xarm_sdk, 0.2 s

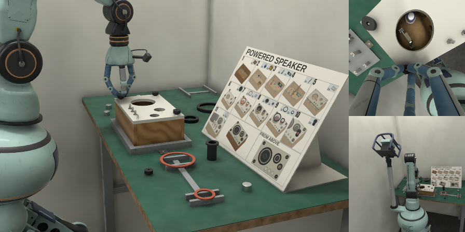R 264 48 119, 0 0 -100, -90 -43 0, 13, tips 0 -15 146, 12 2 144, -5 15 144. Base. Camera -30 -1247 481, 33 89 -32, 94 -34 0
arm.set_servo_cartesian([264.4, 47.5, 118.6, -179.9, 0.0, -64.7])
arm.set_gripper_position(80)
arm.move_thumb(0.0, -15.4, 145.7)
arm.move_index(12.2, 2.4, 143.8)
arm.move_middle(-5.2, 15.5, 144.3)
base.move(0.0, 0.0, 0.0)

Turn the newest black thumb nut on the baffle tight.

arm.set_servo_cartesian([262.7, 21.7, 134.3, -179.8, -0.1, -60.7])
arm.set_gripper_position(153)
arm.move_thumb(0.0, -22.9, 145.8)
arm.move_index(19.7, 7.8, 145.0)
arm.move_middle(-15.3, 17.9, 145.3)
base.move(-0.1, 0.0, 0.0)
